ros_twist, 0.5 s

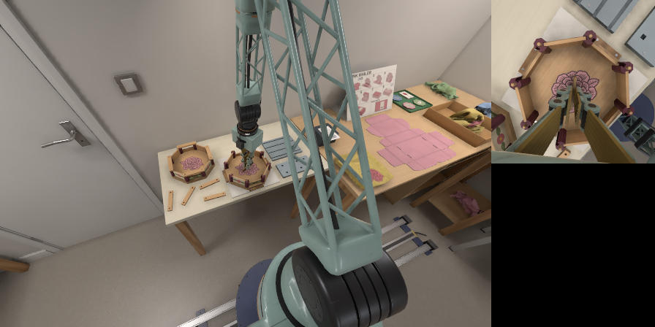R 611 -42 54, 0 0 -100, -87 -48 0, 5. Camera 51 183 807, 59 -23 -78, -36 -93 0

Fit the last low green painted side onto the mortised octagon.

twist: {linear: {x: 0.000, y: 0.038, z: 0.068}, angular: {x: 0.00, y: 0.00, z: 0.38}}
gripper: {position: 0.000}
